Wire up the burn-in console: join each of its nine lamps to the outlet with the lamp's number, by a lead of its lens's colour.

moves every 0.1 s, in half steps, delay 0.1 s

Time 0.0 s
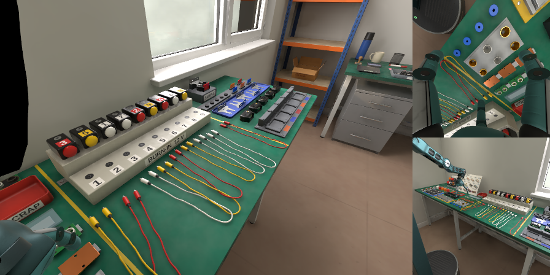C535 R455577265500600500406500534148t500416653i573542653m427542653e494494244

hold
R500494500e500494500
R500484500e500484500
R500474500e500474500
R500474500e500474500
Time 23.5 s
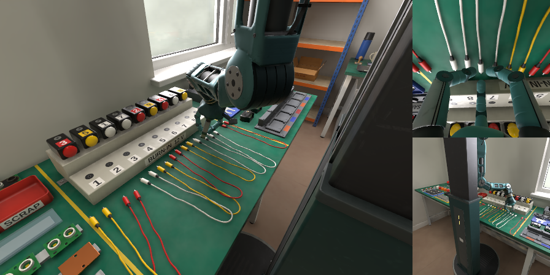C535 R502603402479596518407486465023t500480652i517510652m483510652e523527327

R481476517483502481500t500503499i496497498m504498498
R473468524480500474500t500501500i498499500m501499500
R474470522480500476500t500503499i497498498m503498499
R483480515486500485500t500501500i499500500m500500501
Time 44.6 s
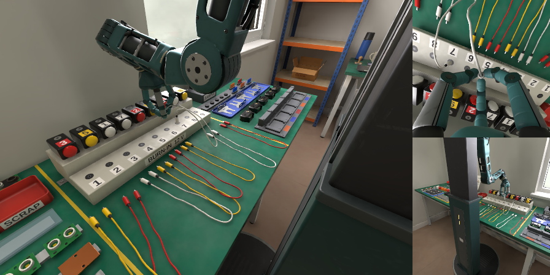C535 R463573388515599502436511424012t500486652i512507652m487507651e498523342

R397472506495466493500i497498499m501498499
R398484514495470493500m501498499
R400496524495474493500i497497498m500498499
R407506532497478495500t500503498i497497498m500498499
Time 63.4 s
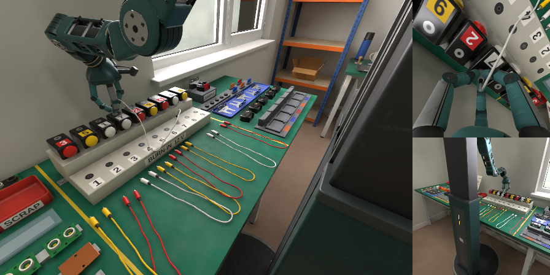C535 R424576396501600500465500406006t500489651i509505650m488507650e477511351

R498500502t500513493i484491490m516491490
Rt500504498i494497497m506497497
Rt500499500i500500499m499500500
Rt500499500i501500500
Rt500499500i501501500m499501500
Rt500498500i501501500m498501500
Rt500493500i505503500m495503500
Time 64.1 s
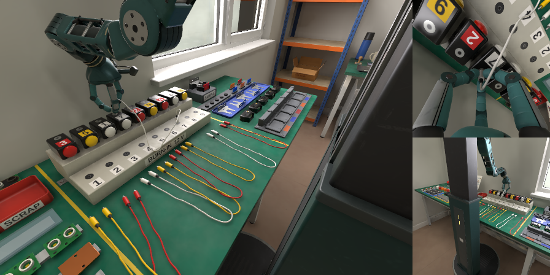C535 R424576396500600500465500406012t500487651i512507651m486508651e477511351

Rt500491500i508505500m494503501
Rt500493501i508504501
Rm498501501
R502494498i502501501m499501501
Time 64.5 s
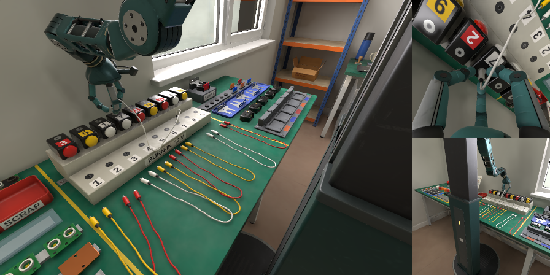C535 R424576396500600500465500406027t500478652i519511651m481511651e477511351

R502458498t500499500
R506422499500502500500t500502501i499500501m501499501
R533422498500512500500t500504500i497498500m504498500
R566452496500520500500t500504500i496498500
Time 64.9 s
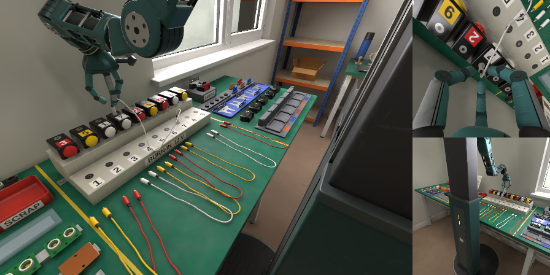C535 R426564396500600500462500407026t500479653i519511652m482511653e479512350

R592486495500528500500t500503499i497498499m503498499
R603504494502530500500t500509496i489494494m511493494
R609514494502532500500t500502499i498499499m502499499
R607516495500532500500t500507497i491495496m509495496
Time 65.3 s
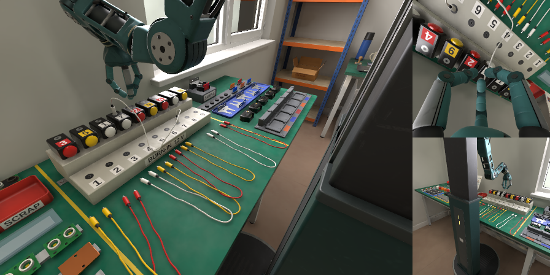C535 R446563394499600501444500417009t500486650i511507649m489506649e492520347

R606520497500532502500t500496502i504502503m495503503
R604528501502532502500t500501500i499499500m501499500
R600540508502534500500t500495502i505503503m494503503
R595548515500534500500t500497502
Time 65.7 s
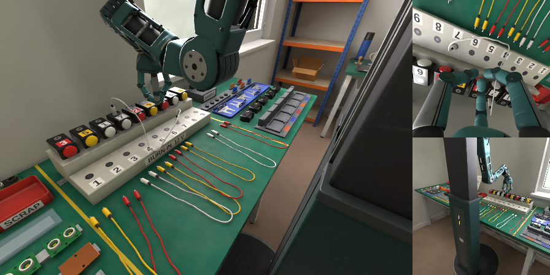C535 R467568395497600502427499432011t500485651i512507650m488507650e507525341

R590552521500534500500
R590554521500532500500i502501501
R587558526500532502500
R586558532502532502500
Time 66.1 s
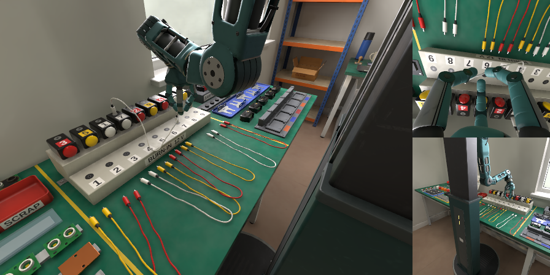C535 R486580399497600502413498451018t500482653i515509652m485509652e514526338

R581560537502534502500
R576564538502532500500
R561574542502522500500
R544576539500510500500
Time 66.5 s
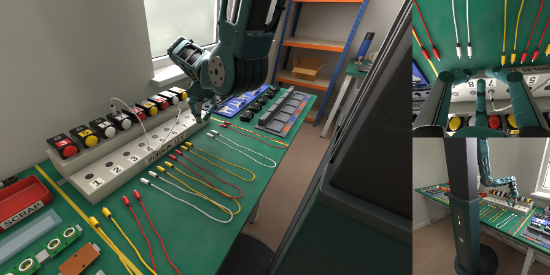C535 R501593407496600503405497470018t500482653i515509652m485509652e516526341

R524552525
R506520509
R500502502502500498500
hold
